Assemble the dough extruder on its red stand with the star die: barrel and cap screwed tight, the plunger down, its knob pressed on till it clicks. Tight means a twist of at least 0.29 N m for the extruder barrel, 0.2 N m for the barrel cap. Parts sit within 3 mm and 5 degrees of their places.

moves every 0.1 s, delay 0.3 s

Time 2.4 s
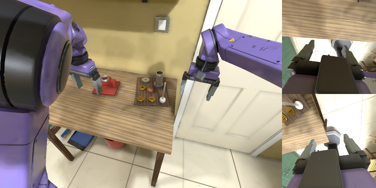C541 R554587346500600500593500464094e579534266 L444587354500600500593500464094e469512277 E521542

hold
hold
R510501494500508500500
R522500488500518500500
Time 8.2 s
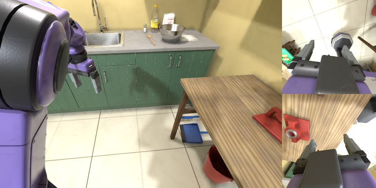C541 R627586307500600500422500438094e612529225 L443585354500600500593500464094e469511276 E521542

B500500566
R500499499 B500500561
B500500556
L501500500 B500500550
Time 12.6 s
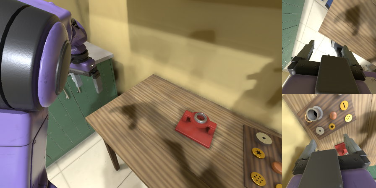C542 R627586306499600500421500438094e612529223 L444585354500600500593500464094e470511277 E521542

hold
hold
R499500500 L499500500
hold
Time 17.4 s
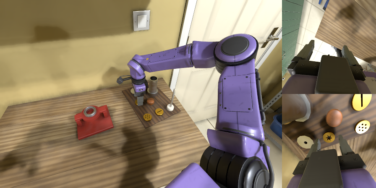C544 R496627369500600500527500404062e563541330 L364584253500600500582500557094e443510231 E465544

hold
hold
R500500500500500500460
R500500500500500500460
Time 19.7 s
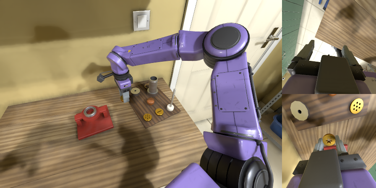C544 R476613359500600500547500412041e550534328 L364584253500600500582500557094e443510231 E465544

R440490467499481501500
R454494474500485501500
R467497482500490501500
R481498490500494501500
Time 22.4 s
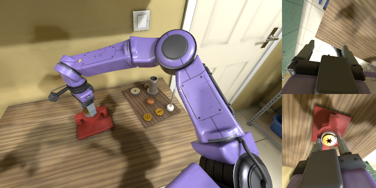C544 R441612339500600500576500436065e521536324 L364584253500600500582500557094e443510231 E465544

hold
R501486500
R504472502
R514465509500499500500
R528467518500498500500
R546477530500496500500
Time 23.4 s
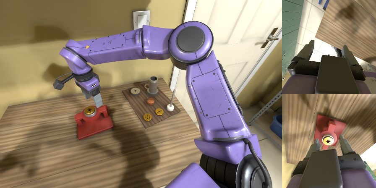C544 R450601345500600500578501437066e528532324 L364584253500600500582500557094e443510231 E465544

R575498549500494499500
R576498549500494499500
R576499549500494499500
R576499550500494499500
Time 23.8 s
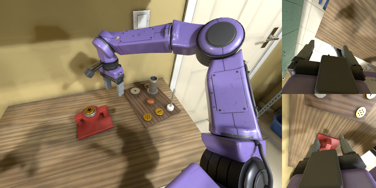C544 R472600360499600500581501442066e546531326 L364584253500600500582500557094e442510231 E465544

R574499549500495499500
R569499546500495499500
R562499541500496499500e521507497
R549499532500496499500
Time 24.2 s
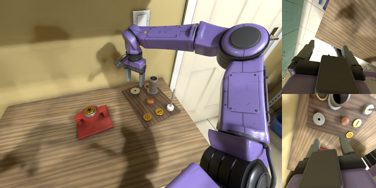C544 R495599375499600500585501447066e561534326 L364584253500600500582500557094e442510230 E465544

R535499523
R521499513
hold
hold
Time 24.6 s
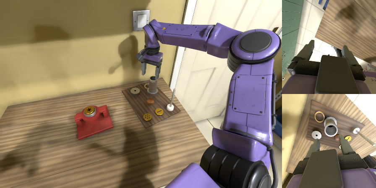C544 R513599387499600500587500451066e569537325 L364584253500600500582500557094e442510230 E465544

R501500501
hold
hold
hold
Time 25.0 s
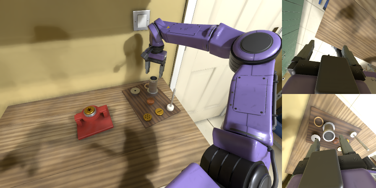C544 R517598390500600500588500452066e570537325 L364584253500600500582500557094e443510230 E465544

R500510500
R500521501
R500532501
R500537501
R500538500
R500537500
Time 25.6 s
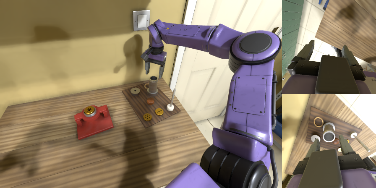C544 R517599390500600500588500452066e571538326 L364584253500600500582500557094e443510231 E465544

R500531500
R500524500
R500515499
hold
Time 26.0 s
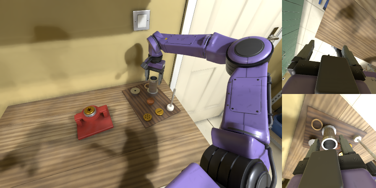C544 R517612390500600500588500452066e571542328 L364584253500600500582500557094e443510230 E465544

hold
R500500500
hold
hold
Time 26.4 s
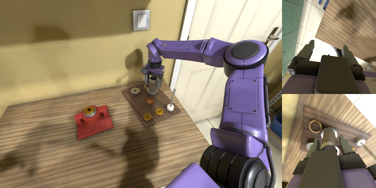C544 R517618390500600500588500452066e571544329 L364584253500600500582500557094e443510230 E465544

R500500500500500500460
R500500500500500500460
R500500500500500500460
R500500500500500500490
R500500500500500500490
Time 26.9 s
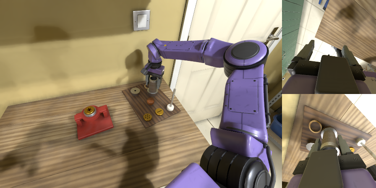C544 R517618390500600500588500452045e572545329 L364584253500600500582500557094e443510230 E465544

R500500500500500500490
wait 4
R498485499500499500500
R494470496500498500500
R481453488500493500500
R467444477500487500500
R451448467500481500500
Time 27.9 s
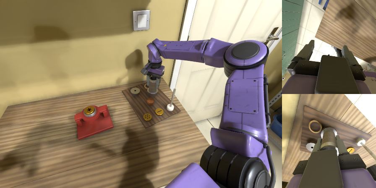C544 R517618390500600500588500452045e572544329 L364584253500600500582500557094e443510230 E465544

R440458460500477500500
R433471455500474500500
R430480452500472500500
R428485451500472500500e459484497
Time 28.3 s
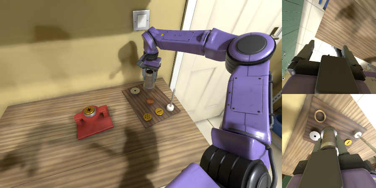C544 R509603385500600500592500462045e568538327 L364584253500600500582500557094e442510230 E465544

R427488450500471500500e455486497
R426489449500471500500e451488496
R426490450499471501500e449492495
R426491450499471501500
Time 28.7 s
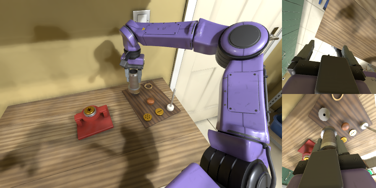C544 R488595371500600501599500489045e558532325 L364584253500600500582500557094e443510230 E465544

R427492451499472501500
R432494454500473501500
R440496458500476501500
R453498467500481501500
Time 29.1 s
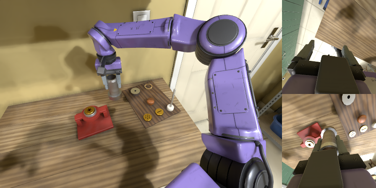C544 R465592356501600500598499520045e542529324 L364584253500600500582500557094e443510231 E465544

R467499477500487501500
R481499487
hold
R496499498
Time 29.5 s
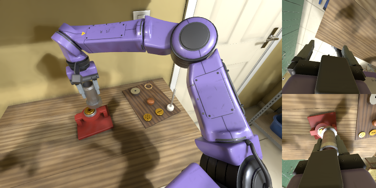C544 R446591343501600500589499545045e527530321 L364584253500600500582500557094e443510231 E465544

R499500499500499500500
hold
hold
R500499500
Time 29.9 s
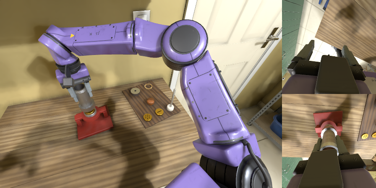C544 R441591339500600500586500551045e523531320 L364584253500600500582500557094e443510230 E465544

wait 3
R501504500
R501508500
R501512500
R500513500
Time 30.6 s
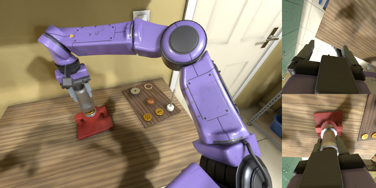C544 R441591339500600500586500551045e522531320 L364584253500600500582500557094e443510230 E465544

R500514500
R500514500
R500513499
R501512499
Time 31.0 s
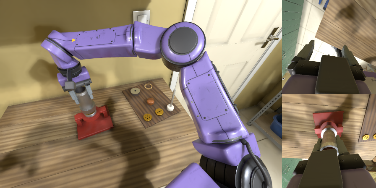C544 R441595339500600500586500551045e523532321 L364584253500600500582500557094e443510230 E465544

hold
R500504500
hold
R500501500
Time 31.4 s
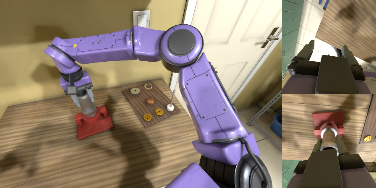C544 R441598339500600500586500551045e523533322 L364584253500600500582500557094e443510230 E465544

hold
hold
R500501500500524500500e499497496
R500501500500547500500
R500501500500567500500
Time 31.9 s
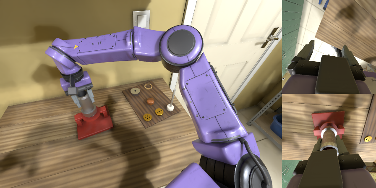C544 R441599339500600500586500551045e522534322 L364584253500600500582500557094e442510231 E465544

R500501500500575500500
R500501500500577500500e497493493
R500501500500578500500
R500501499500579500500
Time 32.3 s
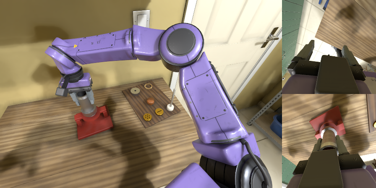C544 R441599339500600500600500507045e522532321 L364584253500600500582500557094e442510231 E465544

R500501499500579500500
R500501499500579500500e496492491
R500501499500579500500
R500501499500579500500
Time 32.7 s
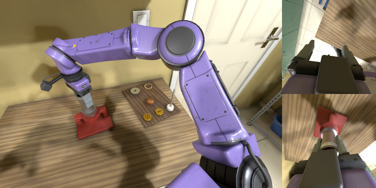C544 R441599339500600500572500431045e521531319 L364584253500600500582500557094e442510231 E465544

R500501499500579500500e495492489
R500501500500579500500
R500501500500579500500
R499501500500579500500e493492487
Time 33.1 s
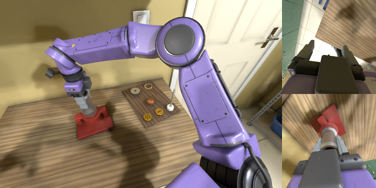C544 R441599339500600500496500400045e520528317 L364584253500600500582500557094e442510231 E465544

R499501500500578500500
R499500500500578500500
R499500500500579500500e491492484
R499500500500579500500
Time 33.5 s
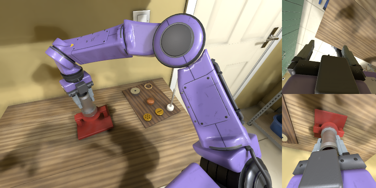C544 R441599339500600500423500436045e519526313 L364584253500600500582500557094e442510231 E465544

R499500500500579500500
R500500500500579500500
R500500500500579500500
R500500500500579500500e495498493
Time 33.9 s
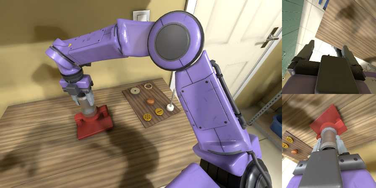C544 R441599339500600500401500515045e516523309 L364584253500600500582500557094e442510231 E465544

R500500500500579500500e497499497
R500500500500579500500e499500500
R500500500500579500500
R500500500500579500500
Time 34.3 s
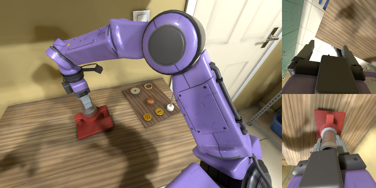C544 R441599339500600500446500584045e514522304 L364584253500600500582500557094e443510231 E465544

R500500500500575500500
R500500500500555500500
R500500500500532500500
hold
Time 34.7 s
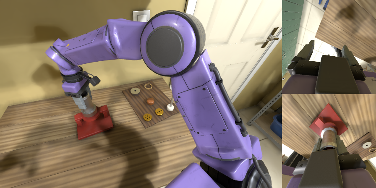C544 R441600339500600500527500596045e513521303 L364584253500600500582500557094e443510230 E465544

hold
hold
hold
R500500500500500500514
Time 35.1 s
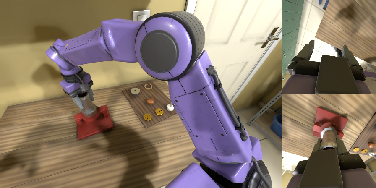C544 R441600339500600500560500580045e511521299 L364584253500600500582500557094e443510231 E465544

hold
hold
hold
R500500500500496500500
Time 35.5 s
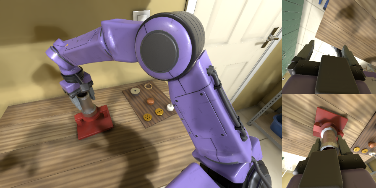C544 R441600339500600500560500580059e511521299 L364584253500600500582500557094e443510231 E465544

R500500500500476500500
R500500500500453500500
R500500500500434500500
R500500500500424500500e510506518
R500500500500420500500
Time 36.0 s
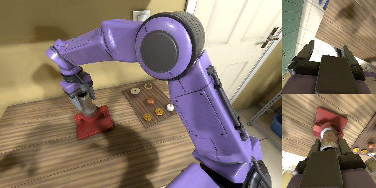C544 R441600339500600500556500583059e511521300 L364584253500600500582500557094e443510231 E465544

R500500500500419500500
R500500500500419500500
R501500500500419500500
R501500500500419500500e508507515
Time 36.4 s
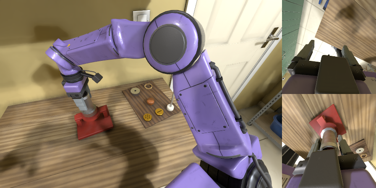C544 R441600339500600500485500599059e515522305 L364584253500600500582500557094e442510230 E465544

R501500500500419500500
R500500500500419500500
R500500500500419500500
R500500500500418500500
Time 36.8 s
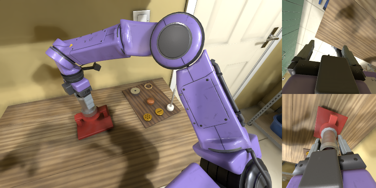C544 R441600339500600500415500553059e518525311 L364584253500600500582500557094e443510230 E465544

R500500500500418500500e505507510
R500500500500418500500
R500499500500419500500
R500499500500419500500
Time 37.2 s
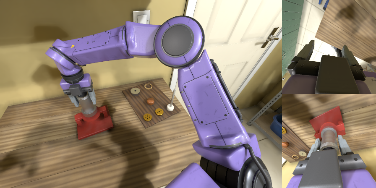C544 R441600339500600500405500469059e520528316 L364584253500600500582500557094e443510231 E465544

R500500500500419500500
R500500500499419500500e503507507
R500500500499419500500
R500500500499419500500
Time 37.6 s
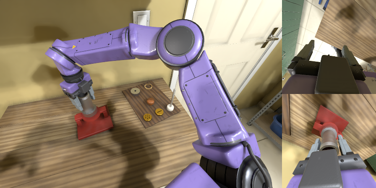C544 R441600339500600500463500407059e521530319 L364584253500600500582500557094e443510231 E465544

R500500500500418500500
R500500500500418500500e502505505
R500500500500422500500
R500500500500443500500
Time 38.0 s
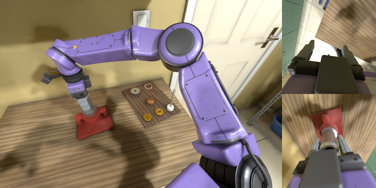C544 R441600339500600500547500412059e522532321 L364584253500600500582500557094e443510231 E465544

R500500500500466500500
hold
hold
hold
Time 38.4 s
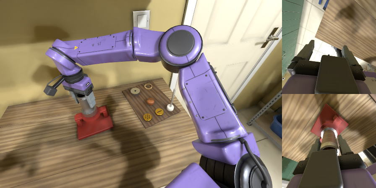C544 R441600339500600500597500474059e522534323 L364584253500600500582500557094e443510231 E465544

hold
R500500500500501500460
R500500500500501500460
R500500500500500500460
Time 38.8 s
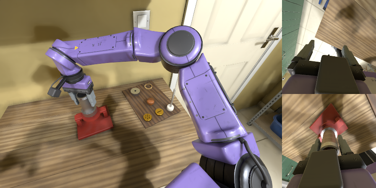C544 R441600339500600500599500487059e523534323 L364584253500600500582500557094e443510231 E465544

R500500500500500500490
R500500500500504500490
R500500500500524500490
R500500500500547500500
R500500500500565500500e498495494
